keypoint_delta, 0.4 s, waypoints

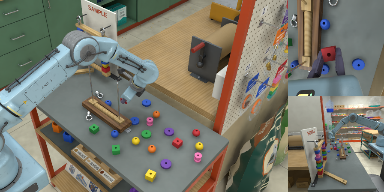R -61 895 1045, -45 87 21, 42 -1 91, 29. Camera 963, 1 65 76, 100 -2 0

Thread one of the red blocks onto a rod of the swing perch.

R480445521509501488472501438
